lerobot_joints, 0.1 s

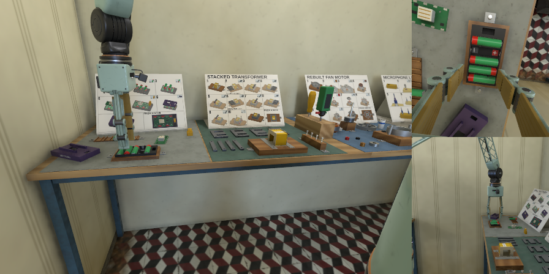R joints -43 53 101 0 25 134, 611 542 64, 1 1 -100, -100 1 -1, 72. Torso joints 226. Base. Camera -56 375 294, 93 -16 -33, -16 -99 1
{"j1.pos": -43.0, "j2.pos": 53.2, "j3.pos": 101.0, "j4.pos": 0.0, "j5.pos": 25.4, "j6.pos": 133.8, "grip.pos": 41, "t1.pos": 225.7, "forward.pos": 0.0, "left.pos": 0.0, "turn_left.pos": 0.0}

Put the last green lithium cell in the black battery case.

{"j1.pos": -42.0, "j2.pos": 54.3, "j3.pos": 94.1, "j4.pos": 0.1, "j5.pos": 31.2, "j6.pos": 132.8, "grip.pos": 44, "t1.pos": 225.6, "forward.pos": 0.0, "left.pos": 0.0, "turn_left.pos": 0.0}
